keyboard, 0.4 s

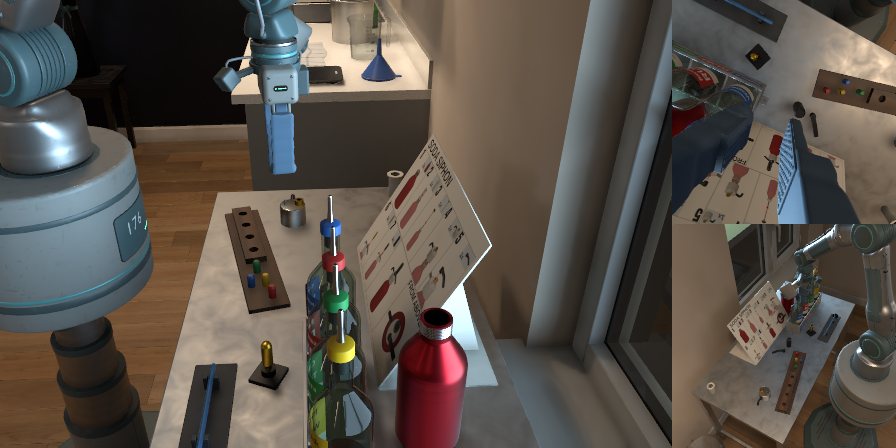R -88 364 833, -1 100 -1, -20 0 98, 28. Base. Camera 707, -1 50 87, 100 1 0

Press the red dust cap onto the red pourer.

> a21 f87 w58 q3
